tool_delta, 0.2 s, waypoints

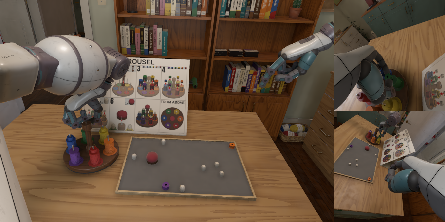R 400 279 664, 0 100 0, -95 0 30, 0, tips 44 96 117, 40 136 150, 8 50 80. L -276 450 644, 0 100 0, 86 0 51, 6, tips 25 -38 133, 27 -74 135, 9 -56 79. Camera 530, 1 50 86, 100 -3 0

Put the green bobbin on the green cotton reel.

R499500500t501500500i500500500m500499500 L500500508500500500494t501495498i500504498m500500500
